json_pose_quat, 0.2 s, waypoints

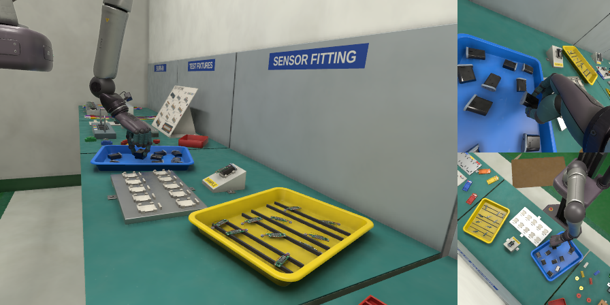R 387 170 854, 4 5 -100, 77 -64 0, 13, tips 15 27 124, 15 67 125, 6 44 64, -10 41 57, -22 41 52. Base. Camera 208 -797 1096, 46 86 -23, 89 -46 7
{"arm": {"position": [0.387, 0.170, 0.854], "rotation": [0.013, -0.905, -0.425, -0.030], "gripper": 0.013, "thumb": [0.015, 0.027, 0.124], "index": [0.015, 0.067, 0.125], "middle": [0.006, 0.044, 0.064], "ring": [-0.010, 0.041, 0.057], "little": [-0.022, 0.041, 0.052]}, "base": [0.000, 0.000, 0.000]}

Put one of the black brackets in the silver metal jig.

{"arm": {"position": [0.394, 0.109, 0.879], "rotation": [0.014, -0.933, -0.360, -0.025], "gripper": 0.000, "thumb": [0.016, 0.038, 0.122], "index": [0.017, 0.054, 0.123], "middle": [0.006, 0.045, 0.063], "ring": [-0.010, 0.042, 0.057], "little": [-0.022, 0.042, 0.051]}}
